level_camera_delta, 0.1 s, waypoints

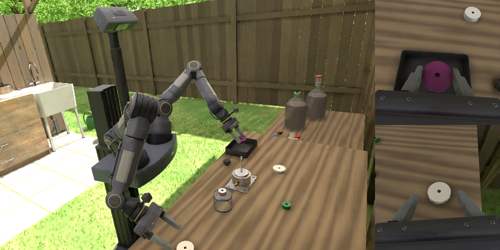R -104 655 650, 78 57 -24, -30 0 -95, 78. L 249 634 1306, 55 75 -37, -56 0 -83, 56. Base. Camera 1560, -3 37 93, 100 8 0

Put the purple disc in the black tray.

R512515494500500500500 L503520502500500500498 B500500500
